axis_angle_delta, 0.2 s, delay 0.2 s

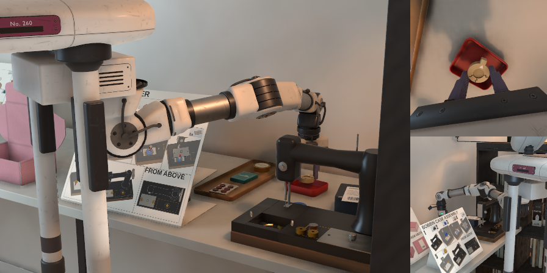R 905 130 900, 0 0 -100, 92 -39 0, 43. Base. Camera -306 -1258 1505, 50 82 -26, 85 -52 0

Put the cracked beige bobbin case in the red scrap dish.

position: 0.0 0.0 -2.5; rotation: 0.20 -0.97 0.15 0.1; gripper: 3.3
base: 0.0 0.0 0.0
